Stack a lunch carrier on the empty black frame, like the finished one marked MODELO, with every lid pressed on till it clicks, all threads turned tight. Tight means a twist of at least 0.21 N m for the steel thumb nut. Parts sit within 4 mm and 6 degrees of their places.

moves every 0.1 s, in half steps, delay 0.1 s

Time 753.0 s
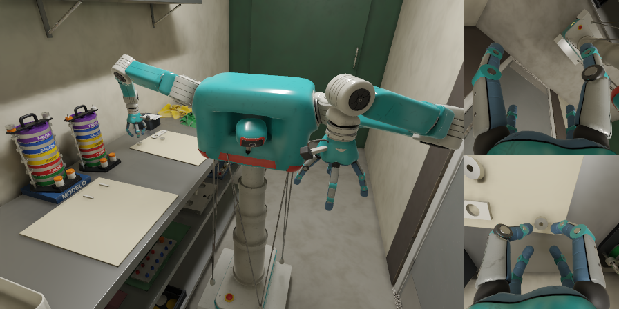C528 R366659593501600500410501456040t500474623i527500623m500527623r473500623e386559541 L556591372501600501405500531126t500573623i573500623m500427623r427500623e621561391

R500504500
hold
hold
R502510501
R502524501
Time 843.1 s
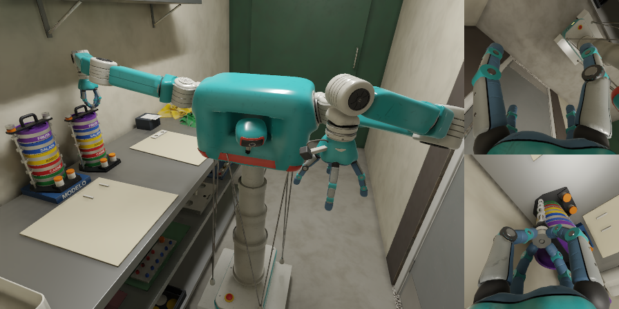C528 R330603561500600498453499412021t500483622i517500622m500517622r483500622e376554507 L556591372501600501405500531126t500573623i573500623m500427623r427500623e621561391

R502494499499610498500
R502494499499610498500
R502494499499610498500e500500500
R502494499499610496500
R502494501499610496500
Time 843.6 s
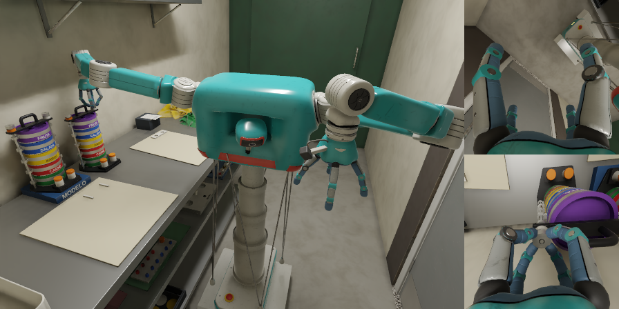C528 R330603561501600498400501495021t500483622i517500622m500517622r483500622e376555507 L556591372501600501405500531126t500573623i573500623m500427623r427500623e621561391

R502494501499610498500
R502494499501610498500
R502494499501610498500
R502494499499610498500
R502494499499610498500i484499491r515499492
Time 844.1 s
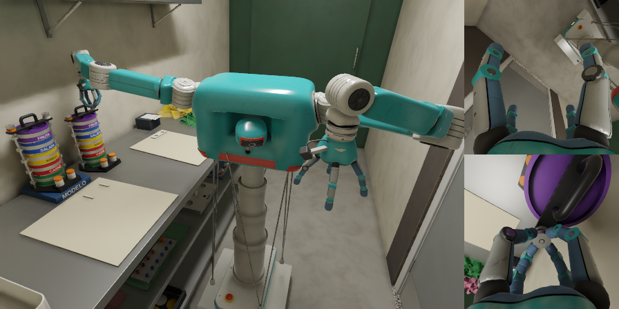C528 R330603561501600499444502583021t500483622i517500622m500517622r483500622e376558506 L556591372501600501405500531126t500573623i573500623m500427623r427500623e621561391

R502494499499604498500
R502494499499580498500
R502494499500552500500i484499491r515499492
R501494502500526500500i484499491r515499492
Ri484499491r515499492
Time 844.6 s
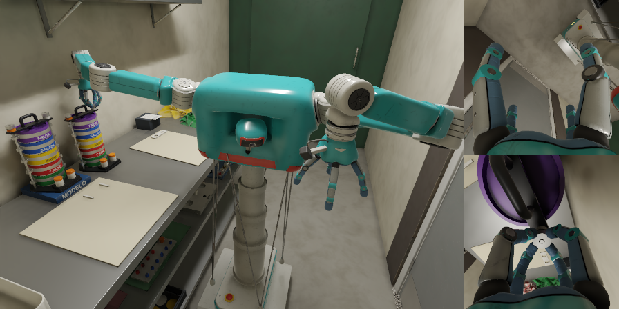C528 R330603561500600498503502600021t500483622i517500622m500517622r483500622e375559506 L556591372501600500405500531126t500573623i573500623m500427623r427500623e621561391

Ri485499492r515499493
Ri485499492m500486493r515499493
Ri485499492r515499493
Ri485499491r515499492
Ri485499492r515499492
R502492501i485499492r515498492
Ri485498492r515498492
Ri484498492r515498492
Ri484498492r515498492
Ri484498491r515498492
R502494501500524500500i484498491r515498492
R502494501499566498500i484498491r515498492e502492501
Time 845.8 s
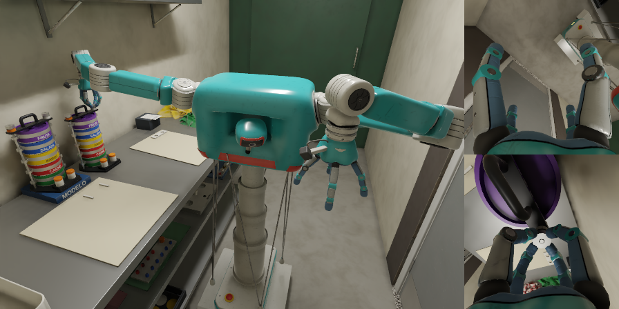C528 R330603561501600498506502600021t500483622i517500622m500517622r483500622e375559506 L556591372501600501405500531126t500573623i573500623m500427623r427500623e621561391

R502492501499572498500t500512494i484498491r515498492
R501492502500540500500i484498491r515498492
Ri484498491r515498492
R502492501500502500500i484498491r515498492
Ri484498491r515498492
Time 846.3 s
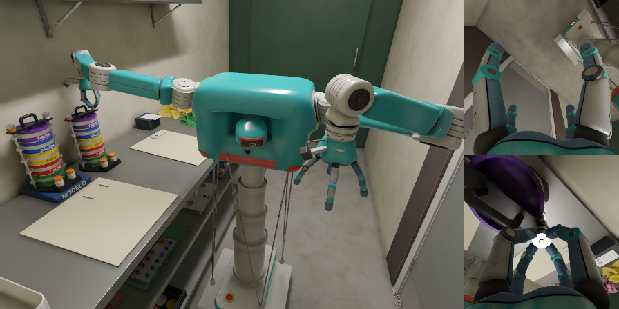C528 R330603561501600498542501591021t500483622i517500622m500517622r483500622e376558506 L556591372501600501405500531126t500573623i573500623m500427623r427500623e621561391

R502494501500524500500i484498491r515498492
R502494501500566500500i484498491r515498492
R502492501499572498500i484498491r515498492
R502492501499540498500i484498491r515498492
Ri484498491r515498492
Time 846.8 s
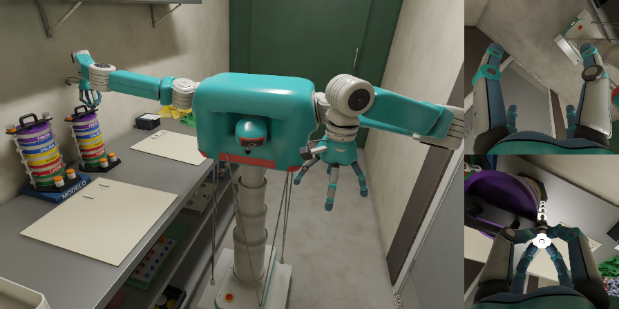C528 R330603561501600498573501568021t500483622i517500622m500517622r483500622e375559507 L556591372501600501405500531126t500573623i573500623m500427623r427500623e621561391

Ri484498491r515498492
Ri484498491r515498492
R502494501500524500500i484498491r515498492
R502494501500566500500i484498491r515498492
R502492501499572498500i484498491r515498492
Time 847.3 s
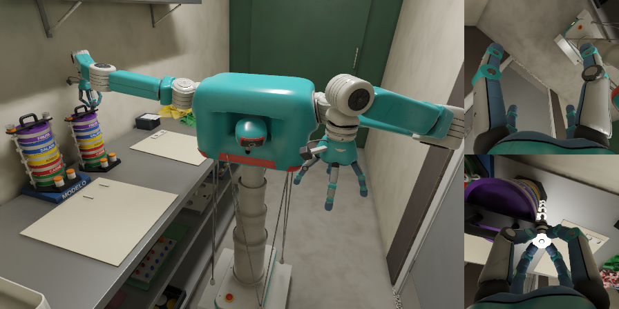C528 R330603561500600498587500549021t500483622i517500622m500517622r483500622e375559506 L556591372501600501405500531126t500573623i573500623m500427623r427500623e621561391

R501492502499540498500i484498491r515497492
R502494501500512500500i484498491r515497492
Ri485497491r515497492
Ri485497491r515497492
Ri484497491r515497492
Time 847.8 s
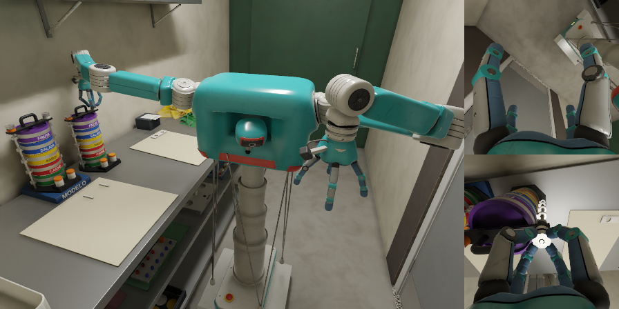C528 R330603561501600498595500533021t500483622i517500621m500517622r483500622e375559506 L556591372501600501405500531126t500573623i573500623m500427623r427500623e621561391

R502492501500504500500i485497492r515497492
R502492501500540500500i485497492r515497492
R501492502499576498500i485497492r515497492
R501492502499562498500t500512493i485497492r515497492
R502494501500526500500i485497492r515497492
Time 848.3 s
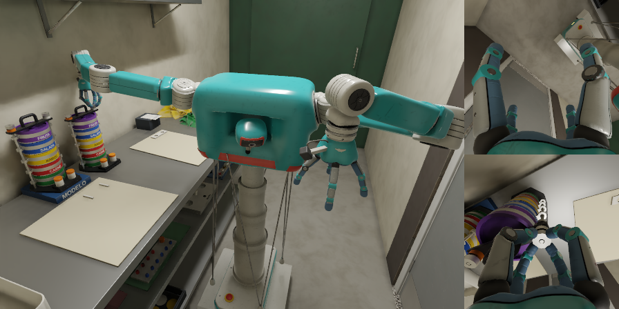C528 R330603561501600498600499494020t500483622i517500621m500517622r483500622e375560507 L556591372501600501405500531126t500573623i573500623m500427623r427500623e621561391

Ri485497492r515497492
Ri485497492r515497492
R502492501500506500500i485497492m499486493r515497492
R502492501502540499500i485497492m499486493r515497492
R501492502501576498500i485497492m499486493r515497492
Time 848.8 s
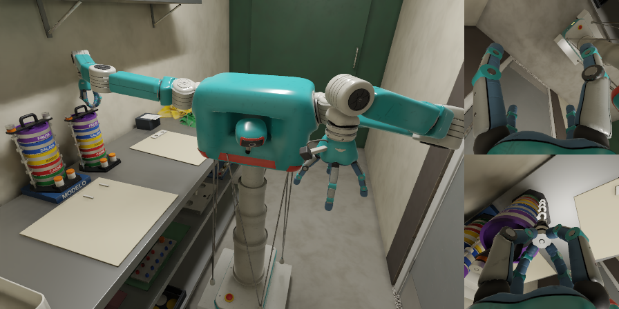C528 R330603561501600499598499481021t500483622i517500621m500517622r483500622e375560506 L556591372501600501405500531126t500573623i573500623m500427623r427500623e621561391

R501492502499562498500i485497492m499486493r515497492
R502494501500526500500i484497492m499485493r515497492
Ri484497492m499484492r516497492
Ri484497492m499484492r517497492
R502494501500506500500i484498492m499483492r516498492
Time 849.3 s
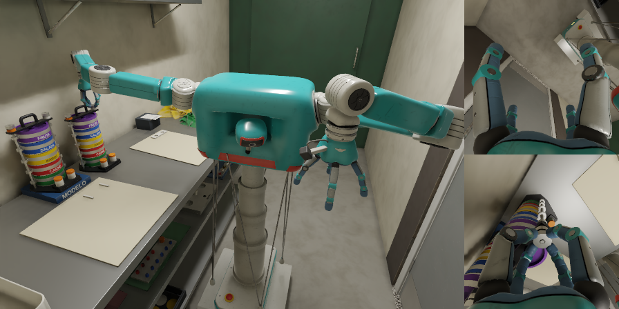C528 R330603561501600499590499456022t500484621i518500622m500519623r483500622e375560507 L556591372501600501405500531126t500573623i573500623m500427623r427500623e621561391

R502494501500526500500i484498492m499483492r516498492
R502494501500546500500i484498492r516498492
R502494499500538500500t500510495i484498492m499481491r516498492
Ri483498491m499480489r514498492
Ri484498491m499479489r514498492
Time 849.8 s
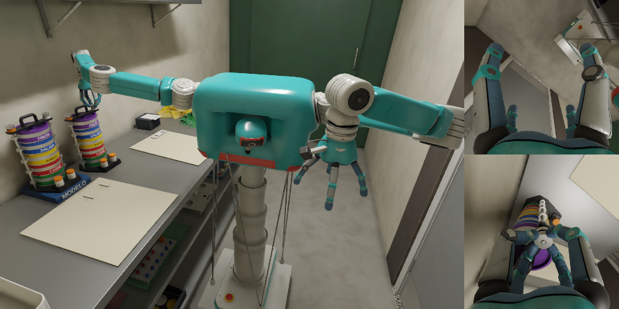C528 R330603562501600499578499437022t500486621i518500622m500521623r484500622e375561507 L556591372501600500405500531126t500573623i573500623m500427623r427500623e621561391

Rt500508496i483499491r514499492
Ri484499491m499480490r514499493
hold
Rt500505498i489499495m500487494r509499496
Rt500501499i497500499m500497499r502500499
Rt500499500i501500500m500501500r499500500
R502494499t500497500i502500500m500502500r498500500
Rt500496500i503500500m500503500r496500500
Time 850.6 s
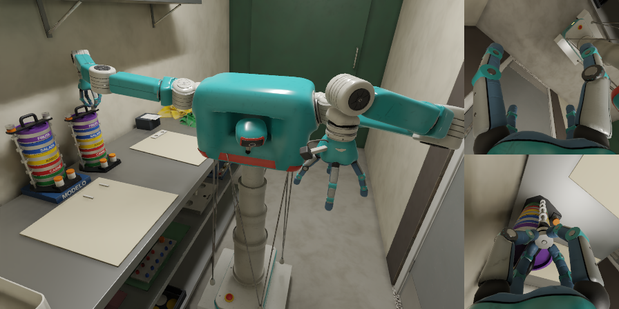C528 R330602562501600499577499437026t500484621i520500623m500524624r482500622e375561507 L556591372501600501405500531126t500573623i573500623m500427623r427500623e621561391

hold
R500498500i502500499m500501500
hold
Rt500496501i503500500m500502500r496500500
R501492502t500494502i503500501r495500501
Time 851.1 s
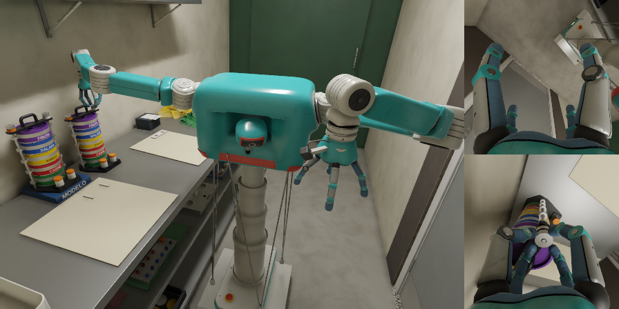C528 R330602561501600499577499437031t500481621i522500622m500525624r479500622e375561507 L556591372501600501405500531126t500573623i573500623m500427623r427500623e621561391

R501482502t500494502i503500501r495500501
R501466502t500495501i503500501m500500499
R500454500
R498454494
R497464488500496500500r499500500
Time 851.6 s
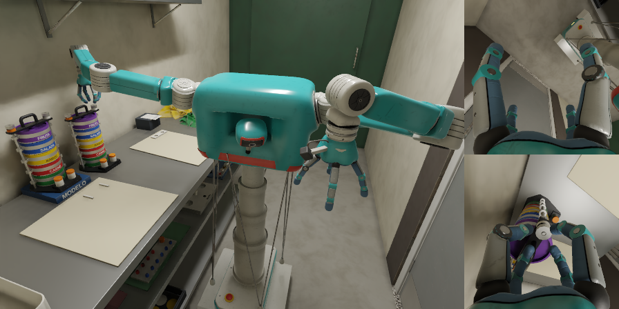C528 R330594561500600499577499437039t500474623i526500623m500526623r474500623e376558508 L556591372501600501405500531126t500573623i573500623m500427623r427500623e621561391

R496476487500490500500
R493488481498486501500
R490494472498480501500e501488483
R487496462500476500500e502482472
R482498451500470500500
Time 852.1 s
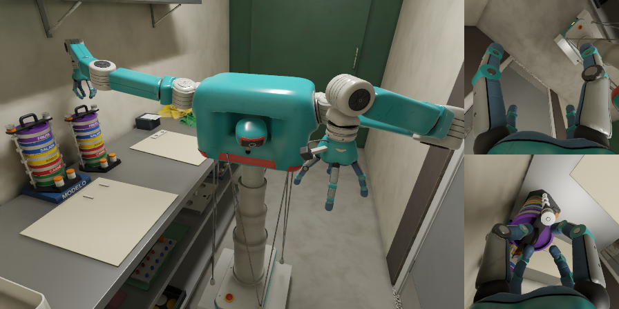C528 R328591554501600498586498449039t500474623i526500623m500526623r474500623e376555505 L556591372501600501405500531126t500573623i573500623m500427623r427500623e621561391

R480500445500466500500
R480500443500466500500
R480500443500466500500
R480500443500464500500
R482500445500466500500
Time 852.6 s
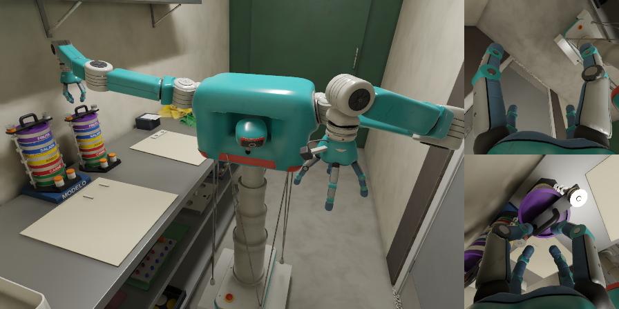C528 R322591538501600499598498480039t500474623i526500623m500526623r474500623e376556496 L556591372501600501405500531126t500573623i573500623m500427623r427500623e621561391

R483498449500470500500
R485498456500474500500
R489498470498482501500
R493500483498490501500
R496498495500494500500
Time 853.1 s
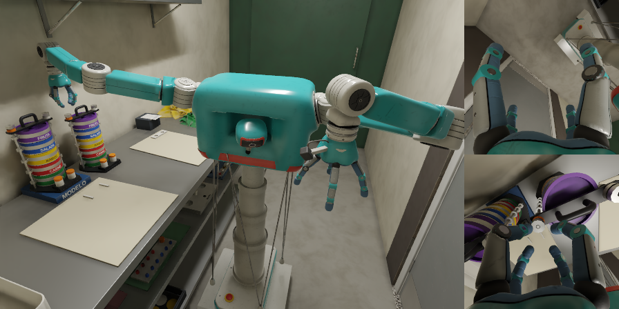C528 R318591528502600499600498500039t500474623i526500623m500526623r474500623e377556491 L556591372501600501405500531126t500573623i573500623m500427623r427500623e621561391

R500498500
hold
hold
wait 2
R501500502
hold
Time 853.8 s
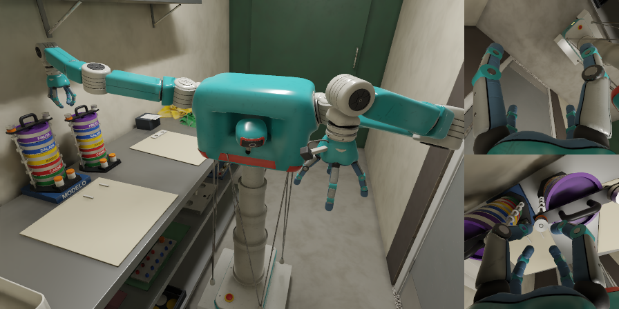C528 R318592528502600499600498501039t500474623i526500623m500526623r474500623e377556491 L556591372501600501405500531126t500573623i573500623m500427623r427500623e621561391

R499500502
hold
R501498502
Ri499500500m500499500r501500500
R501504502t500501500i497500499m500497499r503500499
R501516502t500500501i499500500m500500501r501500500
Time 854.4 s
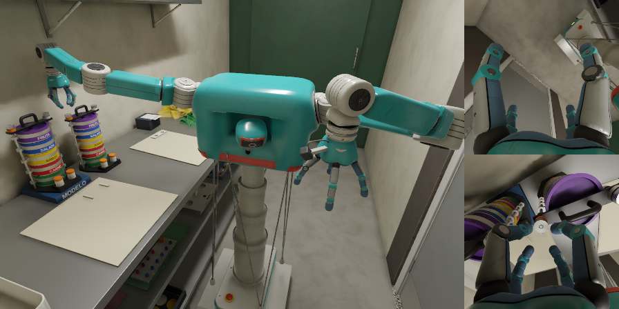C528 R318592528502600499600498501038t500474623i526500623m500526623r474500623e377557491 L556591372501600501405500531126t500573623i573500623m500427623r427500623e621561391

R500528500t500502500i496500499m500496499r504500499
R498536501t500500501i501500501m500501501r499500501
R499532502t500504499i496500499m500495499r504500499
R499522502t500501500i501500501m500500501r499500501e499506496
R501512502500490500500
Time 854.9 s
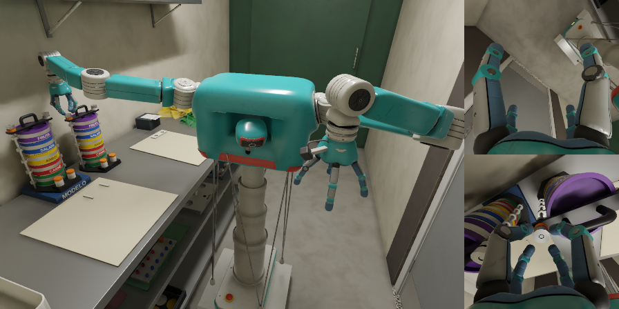C528 R317601528502600499600498501033t500476623i523500623m500523623r477500622e376561489 L556591372501600501405500531126t500573623i573500623m500427623r427500623e621561391

R501506502498474501500i501500501r499500501
R501502502498444501500m500501500
R501498502499416502500
R501496502499400502500
R500496500499396502500e503494497
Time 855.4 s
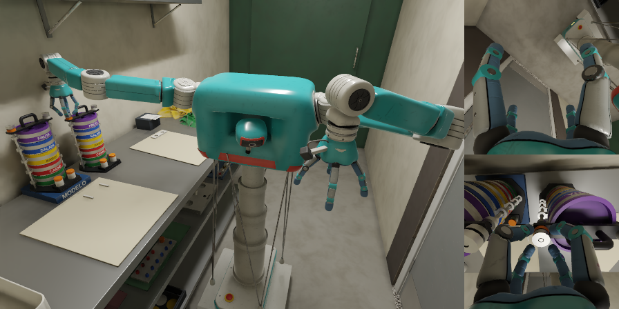C528 R317602528502600499576499565035t500476623i524500623m500524623r476500623e376561489 L556591372501600501405500531126t500573623i573500623m500427623r427500623e621561391

R501498502499394502500
R501498502499396502500
R501498502498396501500
R501500502498396501500e501492502
R501498502499394502500
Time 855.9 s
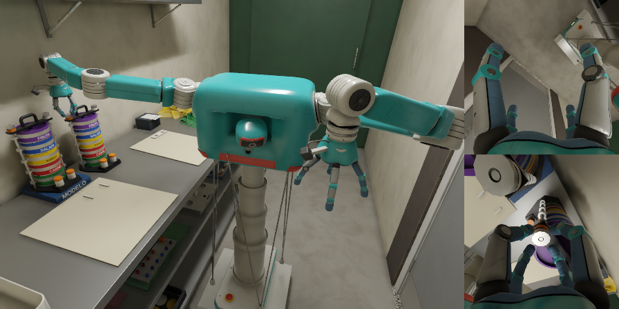C528 R317602528502600499489501599034t500476623i524500623m500524623r476500623e376560489 L556591372501600501405500531126t500573623i573500623m500427623r427500623e621561391

R501496502499394502500
R500498500499394502500
R501498502498396501500
R501498502498396501500e502492501
R501498502499396502500
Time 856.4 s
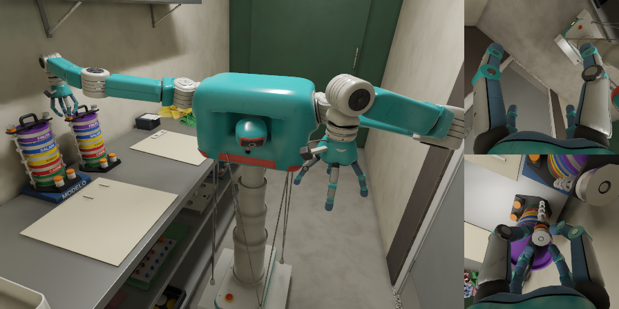C528 R317602528502600499416502554034t500476623i524500623m500524623r476500623e376559489 L556591372501600501405500531126t500573623i573500623m500427623r427500623e621561391

R500498500499396502500
R499498502498394501500
R499498502498394501500r499500500
R501498502499396502500e500494500
R502498501499396502500
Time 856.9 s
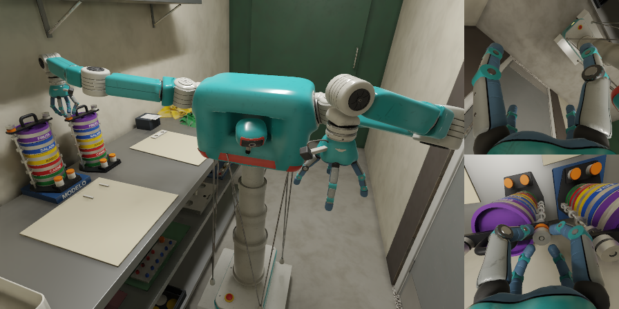C528 R317602528502600499413501451034t500476623i524500623m500524623r476500623e377558489 L556591372501600501405500531126t500573623i573500623m500427623r427500623e621561391

R502498501499394502500
R501498502499394502500e500492500
R498496501498396501500
R500496500498396501500
R501498502499396502500
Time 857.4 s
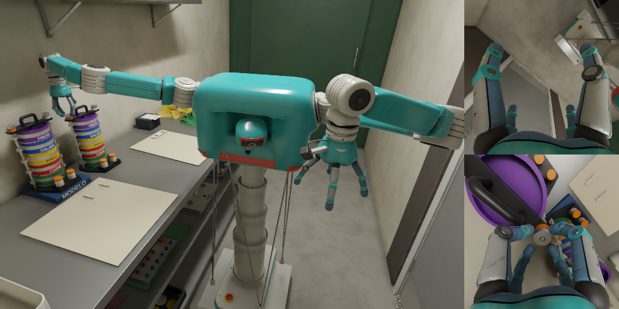C528 R317602528502600499483499401035t500476623i524500623m500524623r476500623e377557490 L556591372501600501405500531126t500573623i573500623m500427623r427500623e621561391

R500498500499396502500e505490496
R502498499499396502500
R502500501499414502500
R501504502500442500500
R499504502500470500500
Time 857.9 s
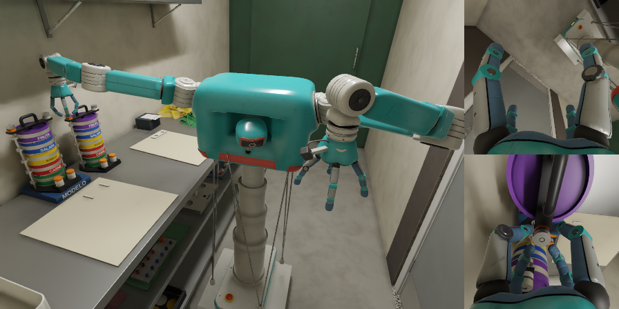C528 R317602528502600499561498421035t500476623i524500623m500524623r476500623e377555489 L556591372501600501405500531126t500573623i573500623m500427623r427500623e621561391

hold
R501498502500498500500
Rt500501500i498500500m500498500r502500500
Rt500510500i489500500m500490500r510500500
Rt500502500i495500499m500496499r504500499
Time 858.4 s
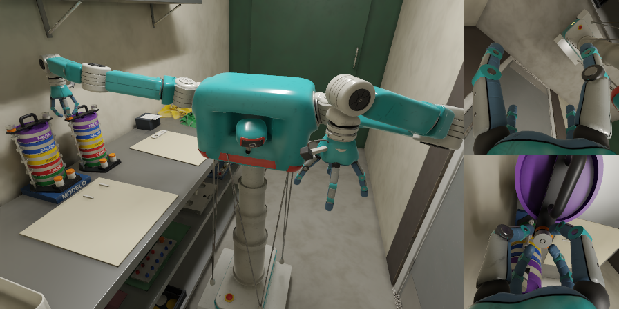C528 R317603528502600499565498424027t500480623i520500624m500520624r480500624e377555489 L556591372501600501405500531126t500573623i573500623m500427623r427500623e621561391

Rt500501500i498500500m500499500r502500500
Rt500505500i499500499m500500499r506500500
Rt500505500r505500500
Rt500505500
Rt500502499i495500498m500497499r504500498
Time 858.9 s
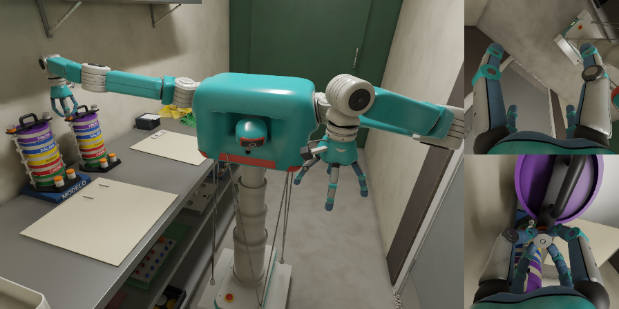C528 R317603528502600499564498424023t500483624i519500623m500520623r483500624e377555489 L556591372501600501405500531126t500573623i573500623m500427623r427500623e621561391

R502498501t500507496i488500494m500489495r512500494
Rt500512494i481500491m500482492r519500490
Rt500513492i480500489m500480490r521500488
Rt500510495i484500493m500485494r517500492
Rt500509496i487500494m500488495r515500493
Rt500508496
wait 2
R501498502500512500500
R501498502500528500500
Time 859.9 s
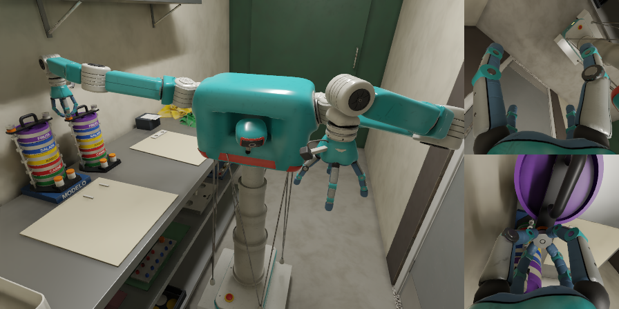C528 R317603528502600499564498423021t500484623i518500623m500519623r484500623e377556489 L556591372501600501405500531126t500573623i573500623m500427623r427500623e621561391

R501498502500556500500
R501498502502586499500
R501498502501602498500e500504500
R500498500501606498500
R500498500501606498500
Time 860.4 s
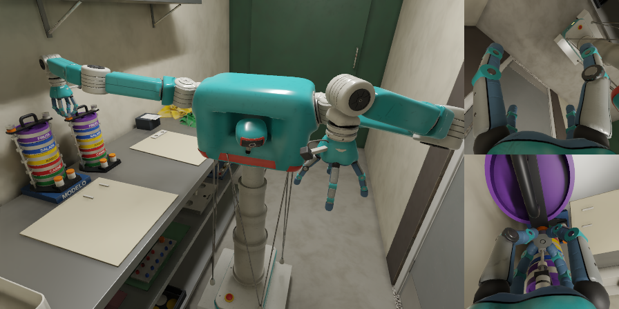C528 R317603528502600499499499400021t500484623i518500623m500519623r484500623e377557489 L556591372501600501405500531126t500573623i573500623m500427623r427500623e621561391

R500498500502608499500t500509495i486500493m500487494r515500492
R500498500502608499500t500511495i484500492m500485493r517500491e498502499
R498498501501606498500t500512494i482500491m500483492r519500490
R498498501499608498500t500513493i480500490m500482491r520500489
R498498501502608499500m500483491
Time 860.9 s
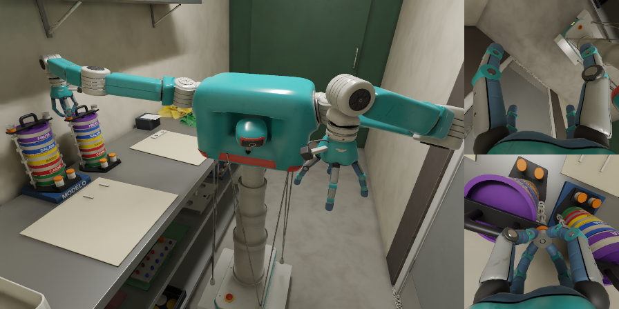C528 R318603528502600499410501456020t500484623i518500623m500518622r484500623e376559489 L556591372501600501405500531126t500573623i573500623m500427623r427500623e621561391

R498498501502608499500
R499498502501608498500e502500501
R499498502501606498500
R499498502502606499500
R499498502502588499500
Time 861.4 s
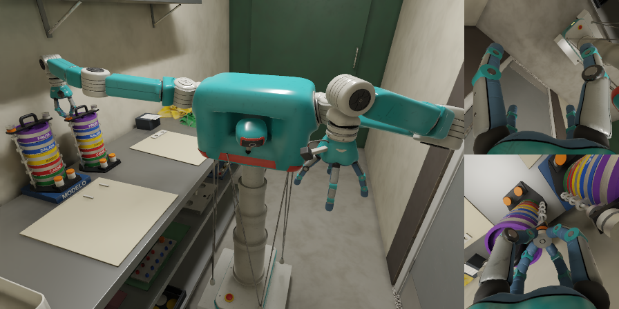C528 R318603528502600499414502551020t500484623i518500623m500518622r484500623e376560489 L556591372501600501405500531126t500573623i573500623m500427623r427500623e621561391

R499498504500560500500
R499498504500530500500
R499498504500512500500
hold
hold
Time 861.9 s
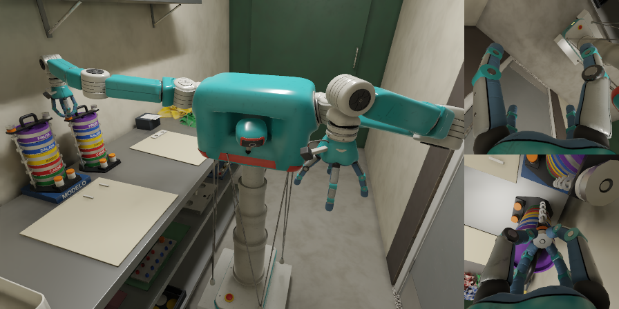C528 R318603528502600499432502573020t500484623i518500623m500518622r484500623e376560489 L556591372501600501405500531126t500573623i573500623m500427623r427500623e621561391

R499498504500512500500
R499498504502524499500
R499498504502518499500i481499490r520499489
R499498504500508500500
Ri481499490m500484492r520499488
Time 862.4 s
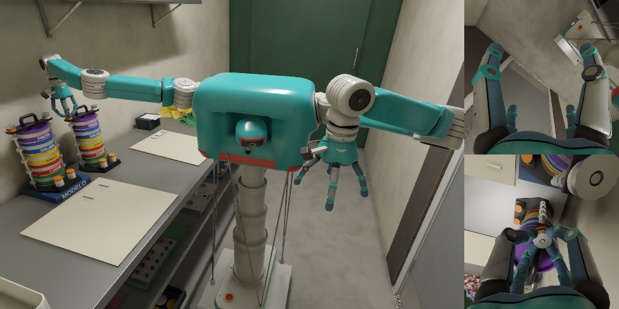C528 R318603528502600499440502580020t500484623i518500623m500518622r484500623e376561489 L556591372501600501405500531126t500573623i573500623m500427623r427500623e621561391

Ri481499490r520499489
Rt500510495i485499493m500487494r515499492
R501496504t500503498i495500498m500496498r506500498
Rt500499500i501500500m500501500r499500500
Rt500498500i502500500m500502500r498500500
Rt500497500i503500500m500503500r497500500
Rt500496500i503500500m500504500r496500500
